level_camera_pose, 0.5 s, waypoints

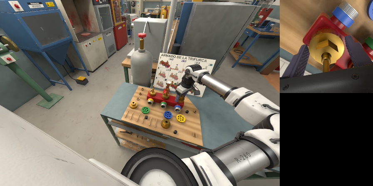R 288 505 435, 0 100 -1, -83 0 -55, 66. Base. Camera 598, 0 72 69, 100 0 0
R572626359500600499417500445066 B500500500

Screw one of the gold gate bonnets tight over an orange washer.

R572622359500600500439500421066
